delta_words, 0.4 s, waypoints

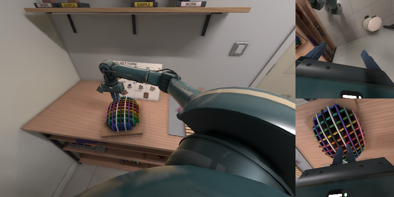R -192 413 471, 0 100 0, -99 0 15, 13. L -404 127 -147, -1 100 0, -71 0 -71, 110. Base. Head -45 41. Camera 585, 0 65 76, 100 0 0

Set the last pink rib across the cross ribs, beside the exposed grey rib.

R right 131 up 1 away 10 tipnear 1 cw 25 L right 0 B500500500
